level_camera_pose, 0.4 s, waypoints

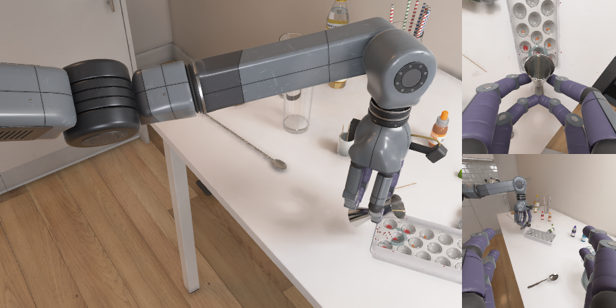R 378 453 163, -9 23 97, 100 -1 9, 151, tips 22 -87 176, 22 87 176, -22 87 176, -22 -87 176. L 222 645 588, -2 100 -6, -50 -6 -86, 22, tips 22 20 176, 22 -21 176, -22 -7 175, -22 7 175. Camera 725, -1 67 74, 100 2 0
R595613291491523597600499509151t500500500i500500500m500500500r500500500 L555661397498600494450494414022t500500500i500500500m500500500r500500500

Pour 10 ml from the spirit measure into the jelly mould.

R594613291 L555663397488599498450493413007t500489496i500515494m500514494r500488494
